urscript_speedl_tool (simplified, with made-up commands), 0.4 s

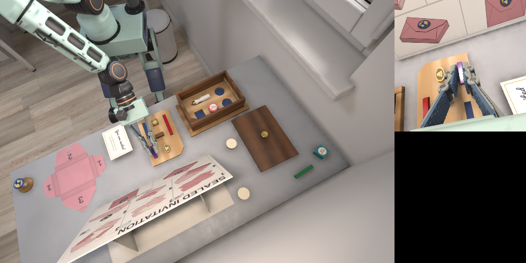R -230 715 242, 28 71 -64, -92 0 -40, 11. Base. Camera 748, -9 92 39, 100 9 0

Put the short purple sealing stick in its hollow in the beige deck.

speedl(in_tool([0.000, 0.000, 0.000, 0.00, 0.00, 0.00]), a=5)
rq_move(207)
set_base([0.000, 0.000, 0.000])
